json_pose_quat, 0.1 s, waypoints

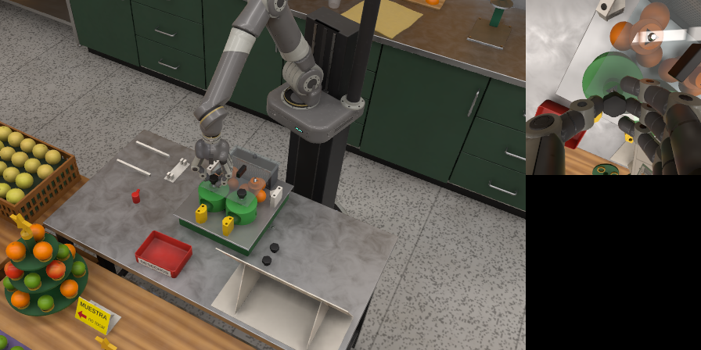R 526 19 212, 0 0 -100, -70 71 0, 25, tips 0 -24 175, 30 17 177, 0 24 179, -30 19 177. Base. Camera 1385 1008 1572, -52 -46 -72, -69 72 4
{"arm": {"position": [0.526, 0.019, 0.212], "rotation": [0.001, 0.379, -0.925, -0.002], "gripper": 0.025, "thumb": [0.000, -0.024, 0.175], "index": [0.030, 0.017, 0.177], "middle": [0.000, 0.024, 0.179], "ring": [-0.030, 0.019, 0.177]}, "base": [0.000, 0.000, 0.000]}

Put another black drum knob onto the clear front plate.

{"arm": {"position": [0.525, 0.017, 0.208], "rotation": [0.000, 0.375, -0.927, 0.002], "gripper": 0.011, "thumb": [0.000, -0.019, 0.174], "index": [0.030, 0.018, 0.177], "middle": [0.000, 0.015, 0.176]}}
